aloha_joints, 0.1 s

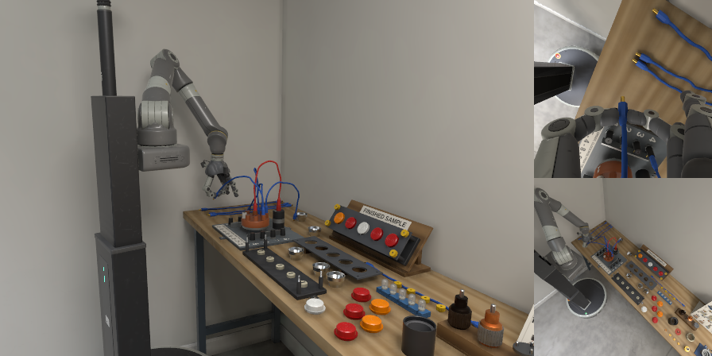R joints -65 52 -45 132 -83 -43 128, 403 165 110, 0 7 -100, 97 23 1, 8, tips 0 -17 157, 30 101 174, 0 14 159, -30 102 173. Torso joints 978. Base. Camera -526 -1517 558, 58 80 -18, 81 -59 1
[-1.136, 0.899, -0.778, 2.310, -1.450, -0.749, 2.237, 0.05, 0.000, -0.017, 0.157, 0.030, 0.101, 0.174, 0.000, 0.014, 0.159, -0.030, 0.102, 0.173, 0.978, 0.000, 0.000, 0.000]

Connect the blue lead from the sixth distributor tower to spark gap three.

[-1.311, 0.920, -0.908, 2.248, -1.665, -0.680, 2.404, 0.00, 0.000, 0.001, 0.145, 0.030, 0.099, 0.175, 0.000, -0.014, 0.140, -0.030, 0.097, 0.175, 0.977, 0.000, 0.000, 0.000]
